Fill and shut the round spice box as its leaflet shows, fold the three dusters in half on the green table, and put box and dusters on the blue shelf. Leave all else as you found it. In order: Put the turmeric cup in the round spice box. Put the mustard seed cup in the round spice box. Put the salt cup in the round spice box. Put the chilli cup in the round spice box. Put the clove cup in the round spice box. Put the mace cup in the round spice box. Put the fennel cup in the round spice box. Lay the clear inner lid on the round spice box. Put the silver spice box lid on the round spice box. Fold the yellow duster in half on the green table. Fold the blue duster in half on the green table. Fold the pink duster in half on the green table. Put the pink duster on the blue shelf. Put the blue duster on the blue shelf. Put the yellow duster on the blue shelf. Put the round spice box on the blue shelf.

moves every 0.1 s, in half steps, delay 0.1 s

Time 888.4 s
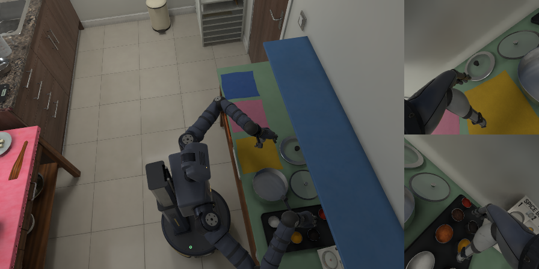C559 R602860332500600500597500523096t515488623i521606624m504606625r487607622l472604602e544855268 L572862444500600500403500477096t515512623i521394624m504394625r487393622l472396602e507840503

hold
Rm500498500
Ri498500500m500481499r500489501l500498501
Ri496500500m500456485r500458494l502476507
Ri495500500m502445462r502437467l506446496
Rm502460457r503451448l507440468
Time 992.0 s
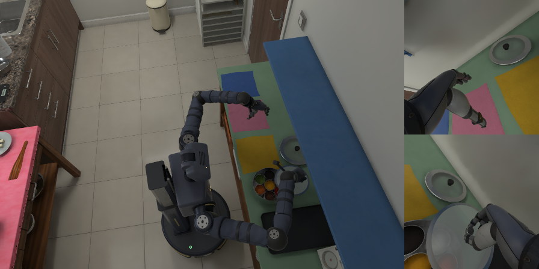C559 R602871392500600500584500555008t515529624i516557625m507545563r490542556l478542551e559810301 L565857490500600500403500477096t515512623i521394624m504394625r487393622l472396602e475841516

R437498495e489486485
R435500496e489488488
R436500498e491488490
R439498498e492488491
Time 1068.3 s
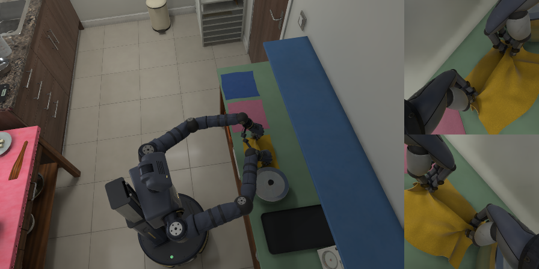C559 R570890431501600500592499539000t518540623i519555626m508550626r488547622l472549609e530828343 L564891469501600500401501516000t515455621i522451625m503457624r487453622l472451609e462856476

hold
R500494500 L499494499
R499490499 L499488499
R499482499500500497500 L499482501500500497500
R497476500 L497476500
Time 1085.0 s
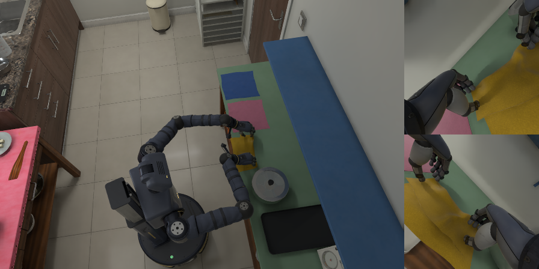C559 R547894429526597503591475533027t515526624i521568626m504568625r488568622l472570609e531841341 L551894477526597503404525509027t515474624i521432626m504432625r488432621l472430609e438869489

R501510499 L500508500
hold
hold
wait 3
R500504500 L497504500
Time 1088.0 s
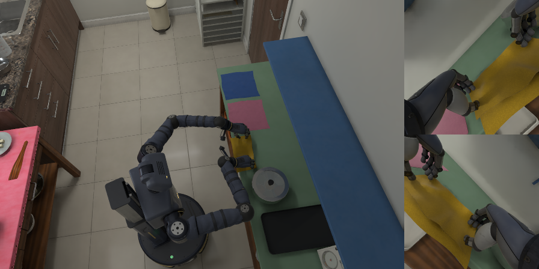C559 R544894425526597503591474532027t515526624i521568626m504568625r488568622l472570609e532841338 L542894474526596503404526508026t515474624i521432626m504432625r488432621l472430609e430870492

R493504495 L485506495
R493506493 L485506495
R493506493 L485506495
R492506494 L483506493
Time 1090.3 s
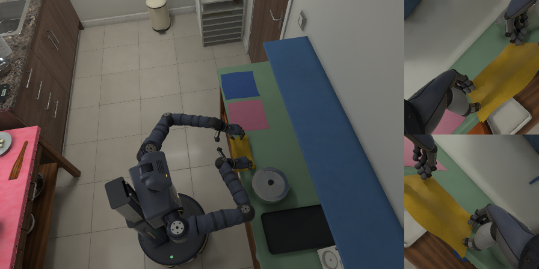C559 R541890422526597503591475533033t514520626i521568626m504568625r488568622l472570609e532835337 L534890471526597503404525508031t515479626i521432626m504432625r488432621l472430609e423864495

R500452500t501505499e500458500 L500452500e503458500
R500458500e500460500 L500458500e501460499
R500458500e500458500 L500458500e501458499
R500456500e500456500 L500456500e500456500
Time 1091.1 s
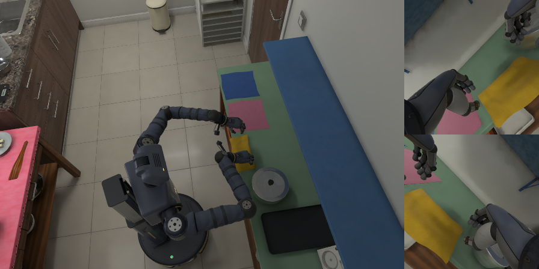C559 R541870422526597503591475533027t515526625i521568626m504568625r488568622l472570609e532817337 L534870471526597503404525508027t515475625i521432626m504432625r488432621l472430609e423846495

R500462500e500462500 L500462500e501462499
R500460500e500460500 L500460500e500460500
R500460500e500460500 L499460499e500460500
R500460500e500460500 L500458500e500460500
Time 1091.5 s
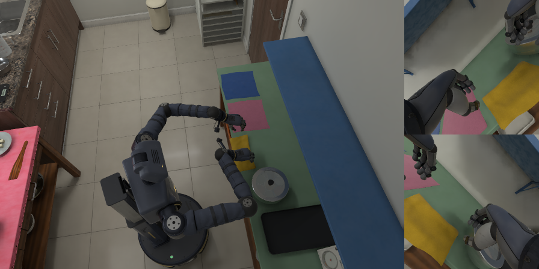C559 R541862422526597503591475533027t515526625i521568626m504568625r488568622l472570609e532808337 L534862471526597503404525508027t515475625i521432626m504432625r488432621l472430609e423837495

R500460500e500460500 L500460500e500460500
R500460500e500462500 L500462500e500460500
R500462500e500462500 L500462500e500460500
R500460500e500460500 L500460500e500460500
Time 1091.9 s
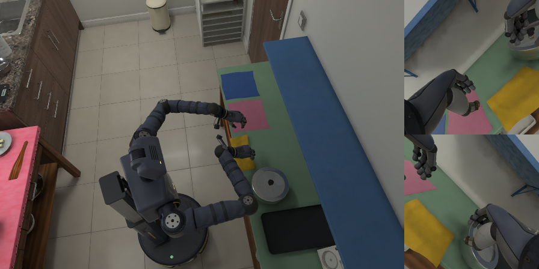C559 R541853422526597503591475533027t515526625i521568626m504568625r488568622l472570609e532800337 L534854471526597503404525508027t515475625i521432626m504432625r488432621l472430609e423828495

R499460499e500460500 L499460499e500460500
R499466499e500462500 L499466499e500462500
R500476500e500470500 L500476500e499468499
R500488500e500484500 L500488500
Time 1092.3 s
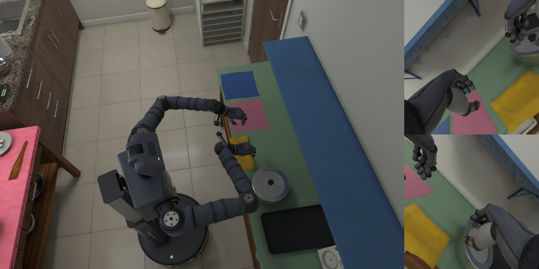C559 R541846422526597503591475533027t515526625i521568626m504568625r488568622l472570609e532792337 L534846471526597503404525508027t515475625i521432626m504432625r488432621l472430609e423820495

hold
hold
hold
L500498500
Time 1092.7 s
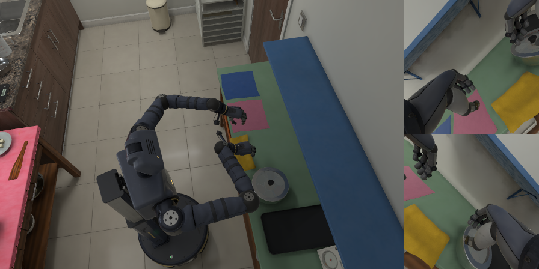C559 R541845422526597503591475533027t515526625i521568626m504568625r488568622l472570609e532791337 L534845471526597503404525508027t515474625i521432626m504432625r488432621l472430609e423820495

hold
B500500502
B501500507
B502500515
B502500523
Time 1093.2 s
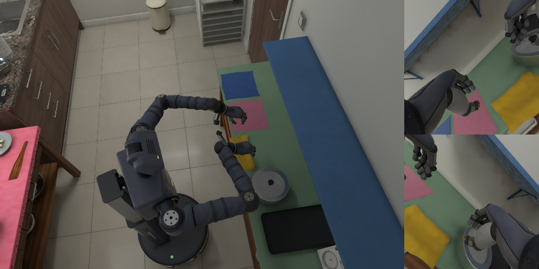C559 R540845424526597504591475534027t515526625i521568626m504568625r488568622l472570609e533791339 L533845473526597503404525507027t515474625i521432626m504432625r488432621l472430609e420820495

R500500503 B503500531
L497498503 B504500538
B505500544
R499500501 L499500501 B505500550
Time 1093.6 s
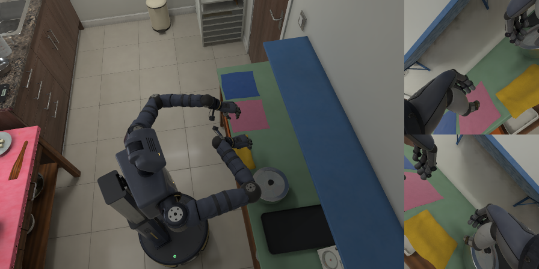C559 R535845437525597506587475543027t515526625i521568626m504568625r488568622l472570609e536791354 L522845485525597506403525498027t515474625i521432626m504432625r488432621l472430609e407820496

B506500556
R499498501 B507500561
R499498501 B507500566
L499500501 B507501571
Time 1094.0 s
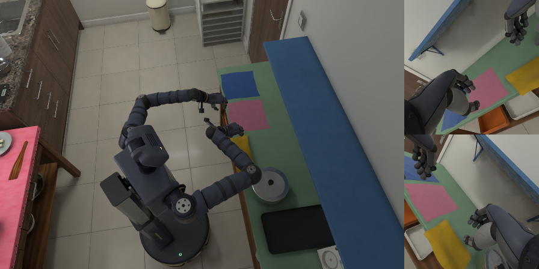C559 R522845459524597510578475557027t515526625i521568626m504568625r488568622l472570609e538791378 L501845503524597510405525481027t515474625i521432626m504432625r488432621l472430609e385820494

B508501575
B509501578
R499500501 B509501580
B509501582
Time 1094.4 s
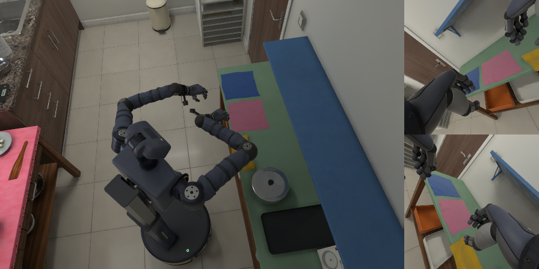C559 R500845483521597515563475573027t515526625i521568626m504568625r488568622l472570609e533791408 L469845522521597515412525460027t515474625i521432626m504432625r488432621l472430609e358820486

B509501583
B509501584
B508501584
B508501584
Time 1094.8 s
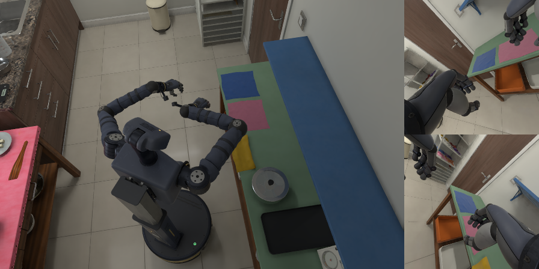C559 R470845503516597520543475587027t515526625i521568626m504568625r488568622l472570609e521791439 L430845533516597520425525439027t515474625i521432626m504432625r488432621l472430609e331820470

B509501582
B509501580
L500500500 B508501576
B508501573
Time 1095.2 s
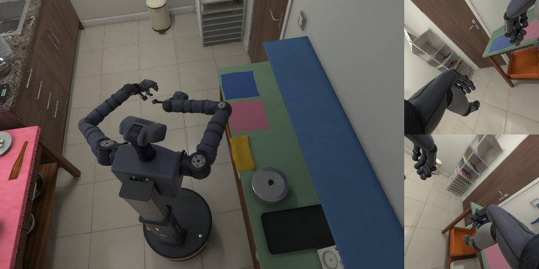C559 R436845515511597523520475595027t515526625i521568626m504568625r488568622l472570609e502791465 L391845535511597523442525422027t515474625i521432626m504432625r488432621l472430609e310820449

B507501569
B507501565
B506501560
B506501554
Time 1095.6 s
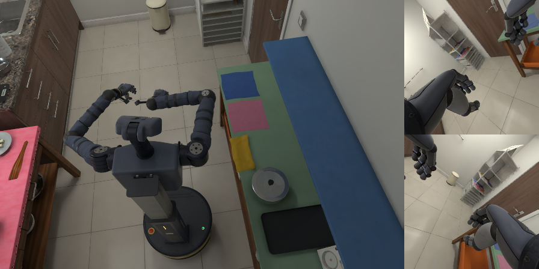C559 R407845518506597525501475597027t515526625i521568626m504568625r488568622l472570609e482791483 L358845528506597525459525412027t515474625i521432626m504432625r488432621l472430609e297820429

L503500500 B505501548
R504498499 B504501541
B503501534
L503498500 B503501528
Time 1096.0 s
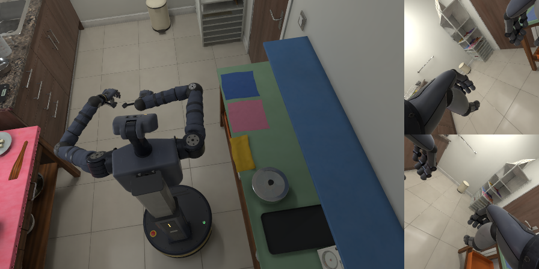C559 R387845517502597526487475596027t515526625i521568626m504568625r488568622l472570609e468791491 L338845520503597526472525408027t515474625i521432626m504432625r488432621l472430609e291820415

B502501521
B501501513
R503500500 L503500500
hold
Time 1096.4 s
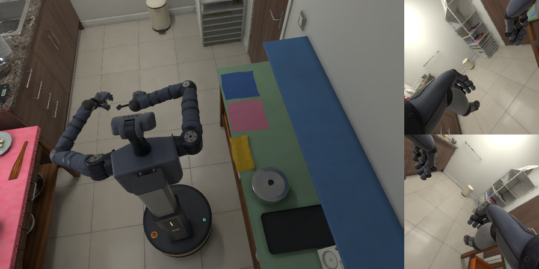C559 R379845516501597526482475595027t515526625i521568626m504568625r488568622l472570609e463791494 L330845516501597526477525406027t515474625i521432626m504432625r488432621l472430609e290820410

R503500500
hold
hold
B500500500
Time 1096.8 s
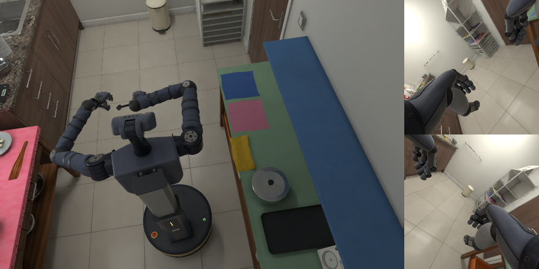C559 R380845516501597526482475595027t515526625i521568626m504568625r488568622l472570609e463791494 L331845516501597526477525406027t515474625i521432626m504432625r488432621l472430609e290820410

B503500500
B510500499
B518500498
B526500495
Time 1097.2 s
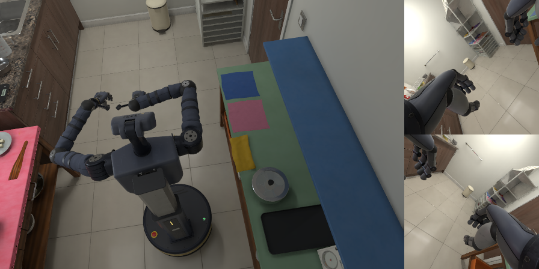C559 R379844517501597526481474595027t515526625i521568626m504568625r488568622l472570609e461791498 L329844518501597526477526406027t515474625i521432626m504432625r488432621l472430609e289820413

B533500493
B540499491
B546499491
B552499493
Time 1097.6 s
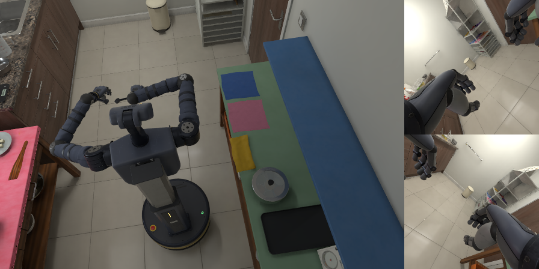C559 R375845533501597526482475595027t515526625i521568626m504568625r488568622l472570609e458791514 L326845534501597526476526406027t515474625i521432626m504432625r488432621l472430609e284820431

B557499494
B561499493
B565499494
B568499495
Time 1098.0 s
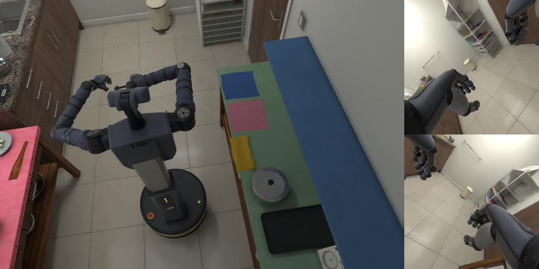C559 R370845558501597526483475595027t515526625i521568626m504568625r488568622l472570609e452791538 L321845559501597526475525406027t515474625i521432626m504432625r488432621l472430609e278820457

B570499495
B571498495
B571498495
B571499498
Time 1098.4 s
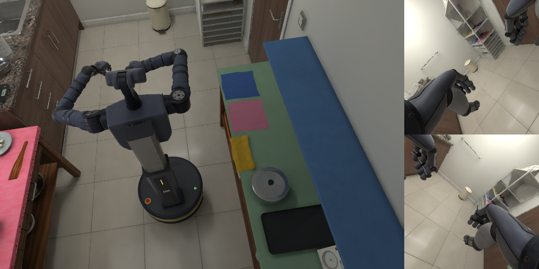C559 R365845588502597526485475596027t515526625i521568626m504568625r488568622l472570609e447791567 L316845590502597526473525407027t515474625i521432626m504432625r488432621l472430609e271820490

B569499499
B567499498
B564499498
B560499499
